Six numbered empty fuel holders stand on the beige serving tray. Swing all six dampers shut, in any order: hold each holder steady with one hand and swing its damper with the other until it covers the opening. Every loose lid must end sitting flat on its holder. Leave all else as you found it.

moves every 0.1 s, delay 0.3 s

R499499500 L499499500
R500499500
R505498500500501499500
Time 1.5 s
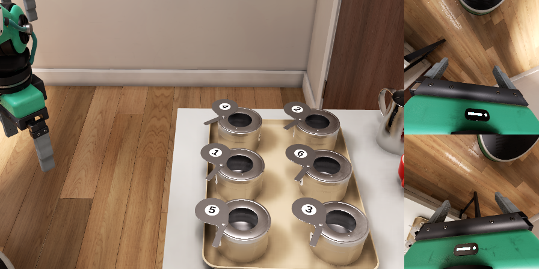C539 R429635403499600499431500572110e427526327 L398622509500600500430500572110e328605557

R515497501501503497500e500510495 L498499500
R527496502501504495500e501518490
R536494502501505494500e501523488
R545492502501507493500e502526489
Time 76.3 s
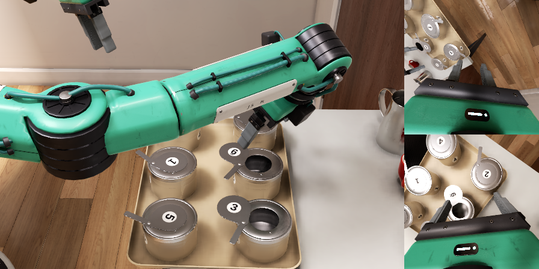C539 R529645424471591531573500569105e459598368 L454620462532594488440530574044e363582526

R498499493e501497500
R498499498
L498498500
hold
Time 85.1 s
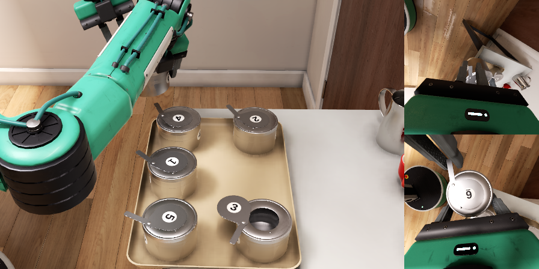C539 R474640463480591537588500548086e455597354 L461631477532594488591473530020e362588529

R504498494501499500500 L490480498498480506500
R511498488501498500500 L493493494497473507503e507490485
R522499478500497500500 L495499492496471508500e507491483
R531499470500496500500 L496499491495470507503
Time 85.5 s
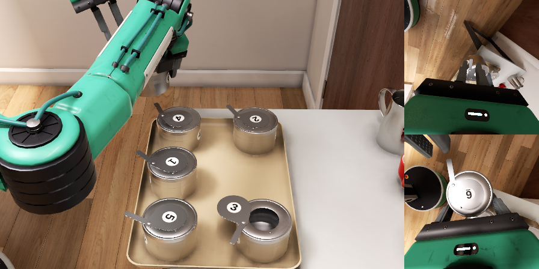C539 R474640463480591537588500548086e455597354 L457621477530595490589476539024e361582530

R536498464500495500500 L496499491494470506500
R539498462500494499500 L495499490493470506503
R540498461500494499500 L495499492492470505500
R539498462499494499500e502498503 L496499491492471503503
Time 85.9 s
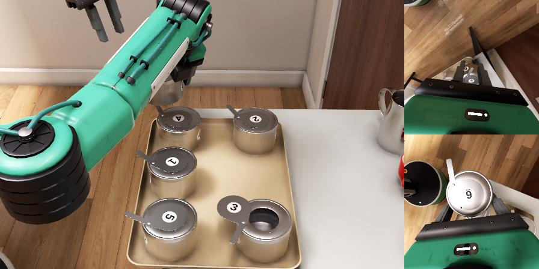C539 R484640454478590537585500552086e453597351 L455620474523597495566488574030e363578525

R539498462499494500500e504497507 L496499491492471503500
R539498462500494500500e505499512 L496498490491470502500
R539499461500494499500e506498515 L497499490491470500500
R539499462499494499500 L498498490491470499505e499500502
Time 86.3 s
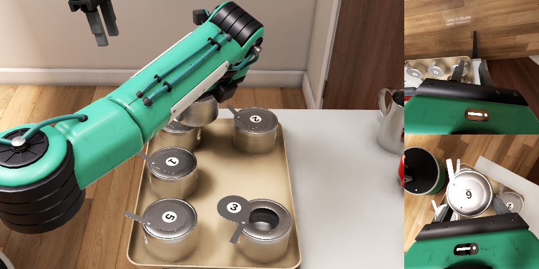C539 R502640437475590534580500560086e453597349 L454620470518598493527502596036e364579522

R535506466499495499500 L498498491491470499500e499499502
R528517472499496499500 L498498491491472498500e498500504
R516528483 L498499493493476497500
R506535495 L498499494494480497503
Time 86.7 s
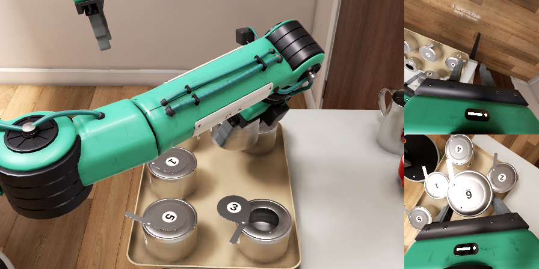C539 R520640420471590532574500567086e455596354 L453620466521597488481516597041e364579523

R500534500500500499500 L498498496496485498500
R499528501 L498498497497489499500
R498519500
R498511500 L498499499500499499500
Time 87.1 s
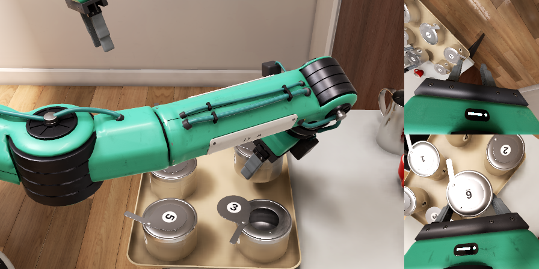C539 R528652411470591530572500570086e457600360 L453620462529595487448527581044e363578525

R498504500 L498499500500500499500
R498499501500500500518
hold
hold
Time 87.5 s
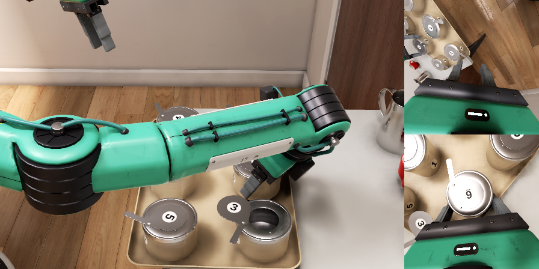C539 R528662411471591530572500570086e457603361 L453619462532594488440530575044e362578526

hold
hold
hold
R498492500
R498483500
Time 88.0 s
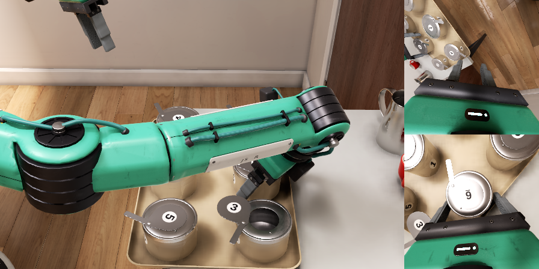C539 R528662412471591530572500570104e457603361 L453619462532594487440530574044e362578526

R498469500
R498459496500499500500
R498464481500494500500
R498477463500488500500
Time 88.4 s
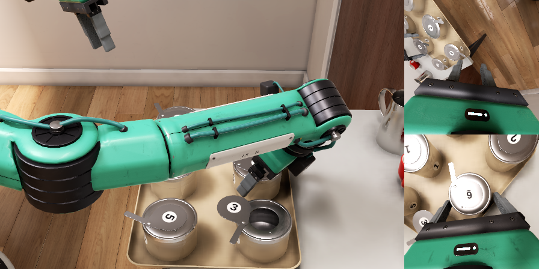C539 R528657412471591530572500570104e457602360 L453619462532594487440530575044e362578526

R498490452500485500500
R499498449500484500500
R498501455499486500500
R498501464499489500500
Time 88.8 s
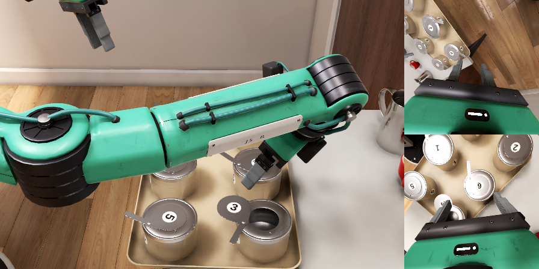C539 R528645400467591527562499578104e457598359 L453619462532594487441530574044e362578526

R498500476500492500500
R498499486500495500500
R498499494
R498499498
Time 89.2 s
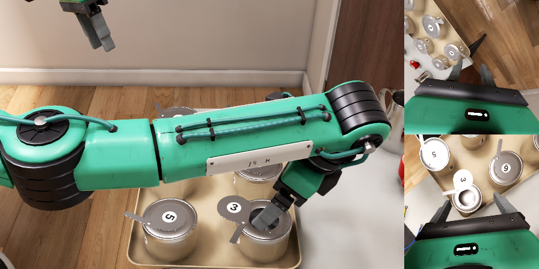C539 R528645382463590520547499588104e456597357 L453619462532594487441530575044e362578526

hold
hold
hold
R497508500e502501503
R497518500499500499500
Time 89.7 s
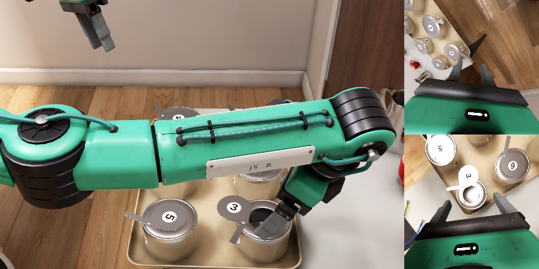C539 R528645379462590519544500590104e456597358 L453619462532594487441530575044e362578526

R498527499
R498532499
R498527500
R498516500
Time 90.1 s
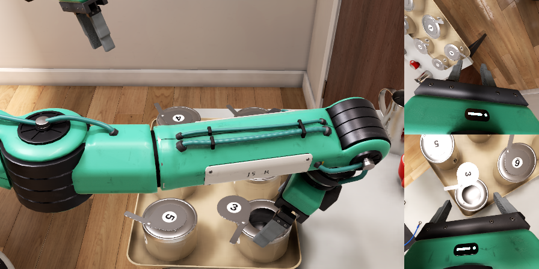C539 R528651379462591518544500590104e456598357 L453619462532594487441530575044e362578526

R497506500
hold
hold
hold
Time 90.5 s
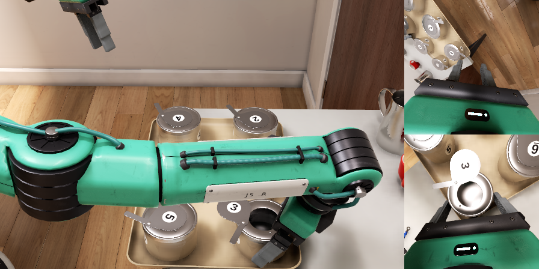C539 R528662379462591518544500590104e456603358 L453619462532594487441530575044e362578526

R499498501500500500474
hold
hold
hold
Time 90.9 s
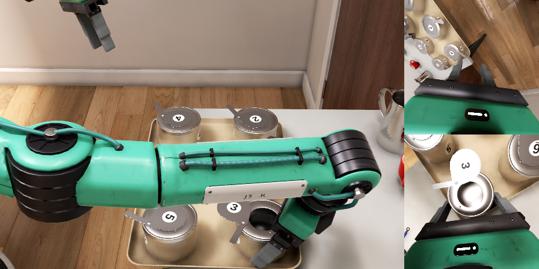C539 R528662379462591518544500590104e456603357 L453619462532594487441530575044e362578526

hold
hold
R497498500500500500490
hold
hold
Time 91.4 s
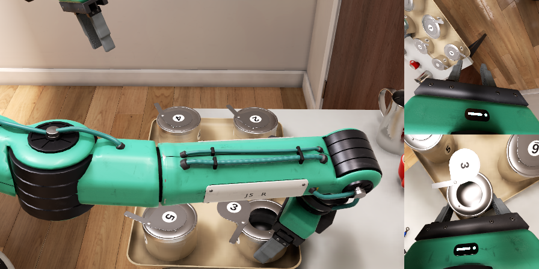C539 R528662379462591518544500590086e456603358 L453619462532594487441530575044e362578526

R498498500
hold
hold
hold
R498490500
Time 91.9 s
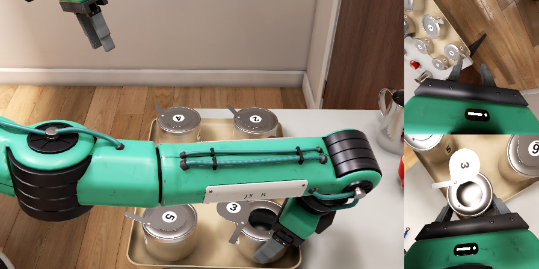C539 R528662379462591518544500590086e456603358 L453619462532594487441530575044e362578526

R498480500
R497465500
R495455503500501500500
R488456514500502500500e497485491 Le502503497
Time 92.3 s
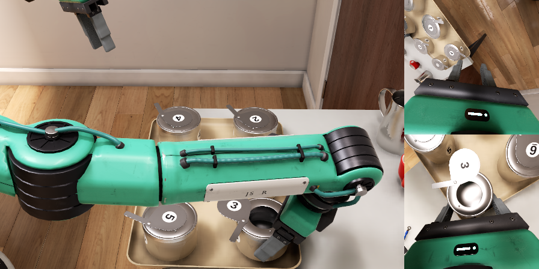C539 R528660379462591518544500590086e456602358 L453619462532594487440530575044e362578526

R480464526500504500500e494488484
R473479538501506500500
R468493547501507501500
R466499551501507501500
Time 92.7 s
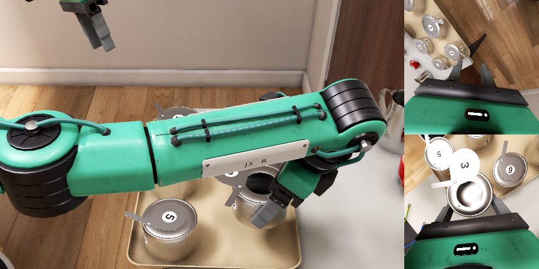C539 R525643383463591519546500589086e455597354 L453619462532594487440530575044e362578526

R466499552501507501500
R466498552501508501500
R466498551501508501500e501499501 Le502501497
R466499551501508500500
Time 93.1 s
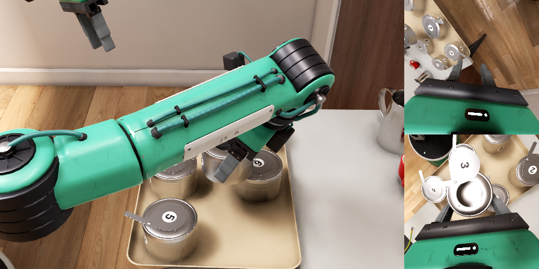C539 R512640404466591522555500584086e451596345 L453619462532594487440530575044e362578526

R466499551501508500500
R466499551501507501500
R466499552501507501500
R466500552500508500500
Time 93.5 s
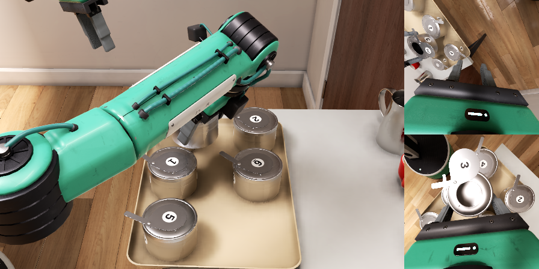C539 R498640426469591527565500576086e450596344 L453619462532594487441530575044e362578526

R467499549500508500500e509498520 Le501501498
R472499542501506501500e508497519
R477498535501505501500
R483499526501504500500
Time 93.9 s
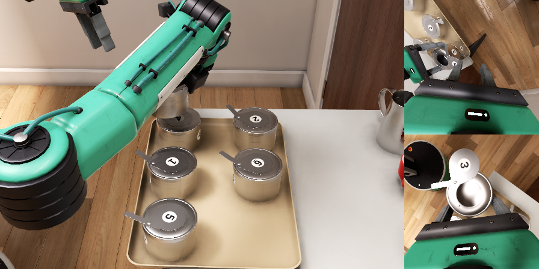C539 R484640448472591530573500568086e453597350 L453619462532594487440530575044e362578526

R488499517
R494498508501501500500
hold
hold
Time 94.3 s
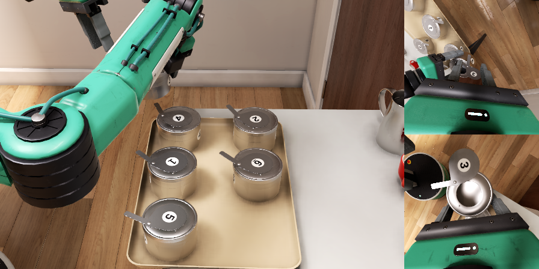C539 R475640462474591532577500563086e456596357 L453619462532594487441530575044e362578526

R498499500
hold
hold
hold
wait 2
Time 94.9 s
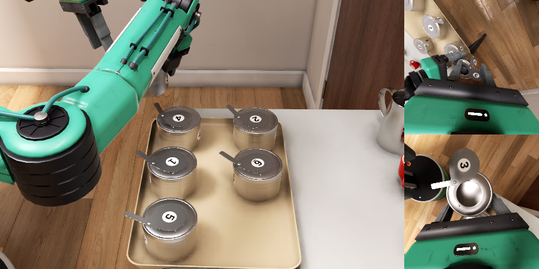C539 R474640463474591533578500563086e456596358 L453619462532594487440530574044e362578526

hold
R499498499
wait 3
L500506499500500500478
L501513498
L503520497500499500500
L505523497e506512493
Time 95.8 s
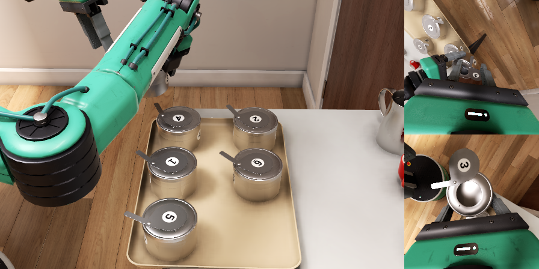C539 R474640463474591533578500563086e456596357 L453619462532594487441530575044e362578526

L504519497e504508494
L502512498500500500490e503506495
L500505499e502506497
L499500500500501499500
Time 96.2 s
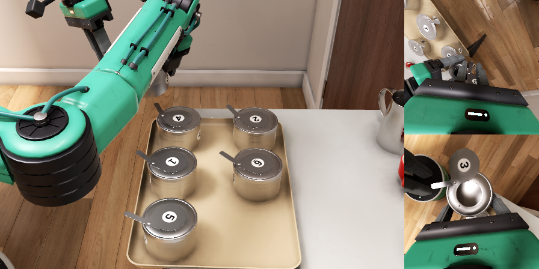C539 R474640463474591533578500563086e456596357 L455628460532594488440530574022e364583524

L498499502502505499500
L496499503504511499500
L495499505507519498500
L495499506509526497500
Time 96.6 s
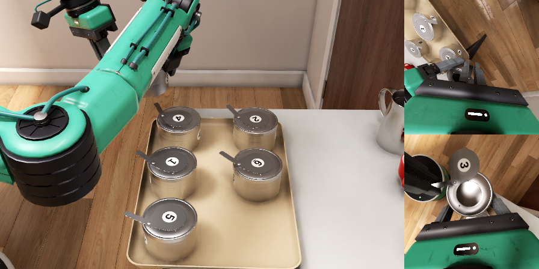C539 R474640463474591533578500563086e456596357 L456631460532594488440530574012e365584524

L496500508509528496500
L496500509509528496500e497500506
L496499509509528496500
L497498509510529496500
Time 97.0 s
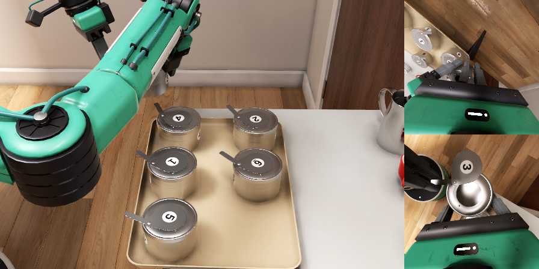C539 R474640463474591533578500563086e456596357 L455631462531594488464523590012e364584525

L498499510510529497500
L499499510509528497500
L500499510509528496500e499502503
L501499510510528496500e498499502
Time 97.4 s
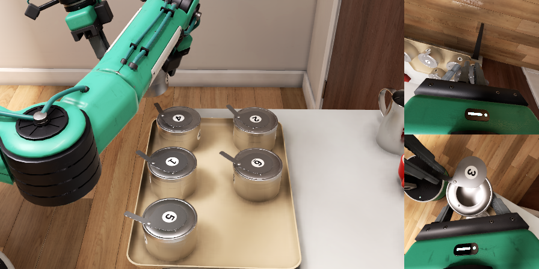C539 R474640463474591533578500563086e456596357 L454632466532594488507510599012e362585529

L502498510510528496500e500501500
L503498509509529496500e502503499
L505499509509529496500e501503499
L505499508509528496500
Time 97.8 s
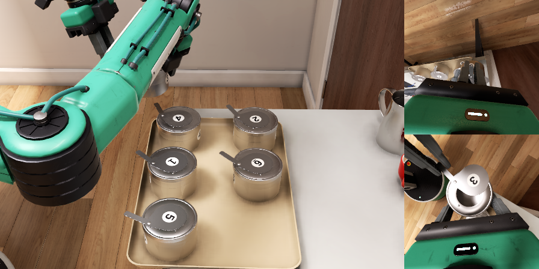C539 R474640463474591533578500563086e456596357 L455632470532594488548495587012e361585531

L506499507509527496500
L506498505509525497500
L504498504507518498500
L502498502504511498500
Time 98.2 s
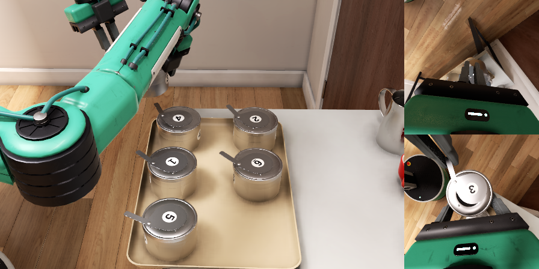C539 R474640463474591533578500563086e456596357 L457632474532594487580481557012e361586531

hold
L498499500500502499500
L498499500
L499499500500500500500
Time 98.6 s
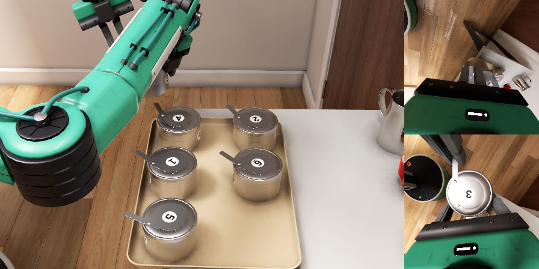C539 R474640463474591533578500563086e456596357 L460632476531594488592473530012e362586529

hold
L498499500
L498499500500500500508
hold
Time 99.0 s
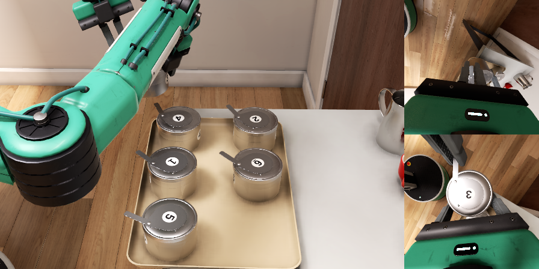C539 R474640463474591533578500563086e456596357 L460632476532594487592473528012e362587530

hold
hold
L498497500
L496492501
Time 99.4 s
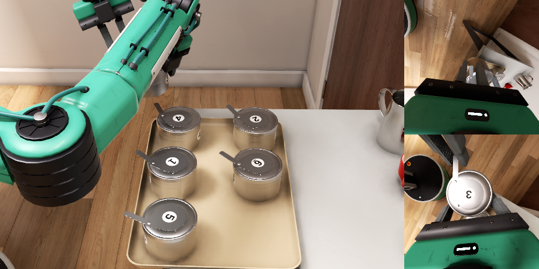C539 R474640463474591533578500563086e456596357 L460632476532594488592473528020e362587530

L493485502
L488473504e494484506
R499498499 L482465506500500500540e490479510
R503498493500499500500 L475470506500500500540
R509498483500498500500 L473479506500500500540
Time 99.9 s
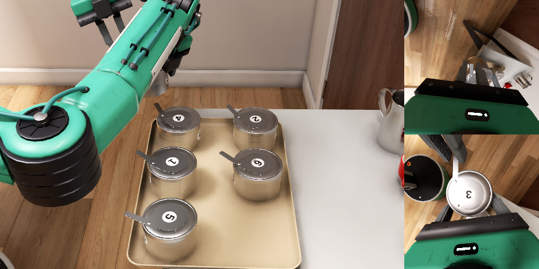C539 R474640463474591533578500563086e456596357 L459629477532594488592473528020e361585530

R518498470500496500500 L479487505500500500538
R526499457500494500500 L486493503
R530499450500493500500 L493497500
R532498449500492500500e494498485 L497498500
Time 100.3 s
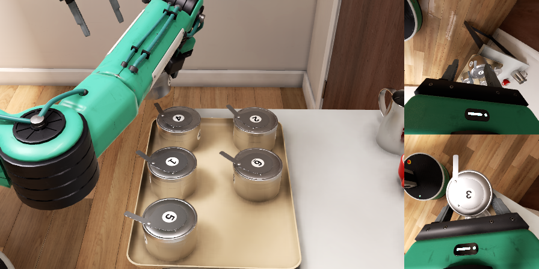C539 R476640459473591532577500564086e455597355 L450616479532594488592472528070e355577537

R532497449500492500500e495497489
R532498448499492499500e496499492
R531498449499492499500e498501497
R532498448499492500500e500500500
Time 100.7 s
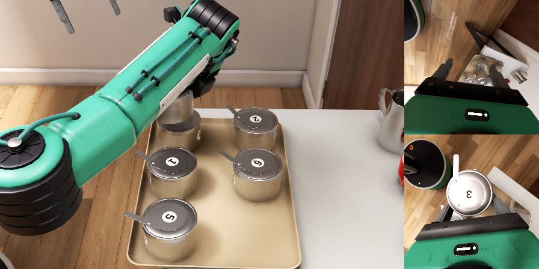C539 R490640439469590530570500572086e452597347 L446615480532594488592473528090e353576540

R532498448500493500500e502499504
R532498449500493499500e503498508
R532497449499492499500
R531498449499492499500
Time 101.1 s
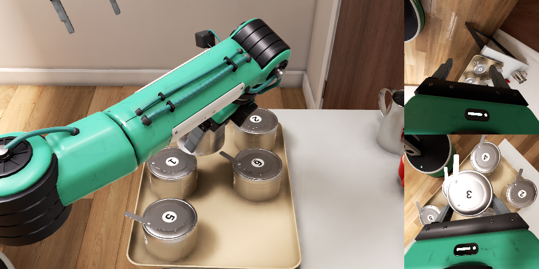C539 R505640416466591525560500580086e450597344 L446615480532594488592473528090e353576540

R530503451499492499500
R528510455499493499500 L498499500
R518523471499496500500
R507535487499498500500
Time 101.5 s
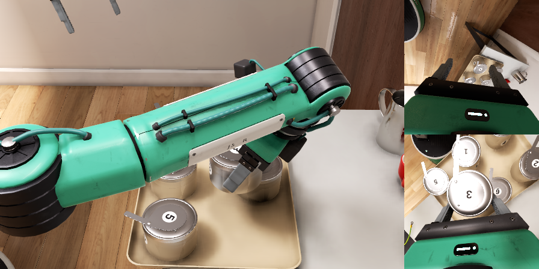C539 R519640393463590522551499586086e452596347 L446615480532594488592473528090e353577540

R501538496
R499534499
R498523501
R498513501e503504509
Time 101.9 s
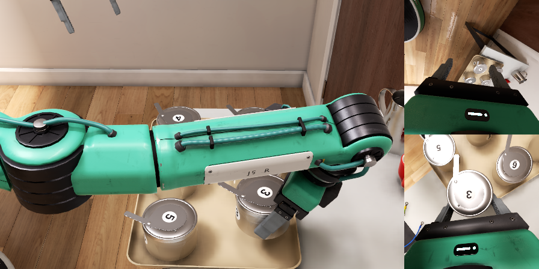C539 R528650379462590519544500590086e456599357 L446615480532594488592473528090e353577540

R498504501
R498499501500500499518
hold
hold
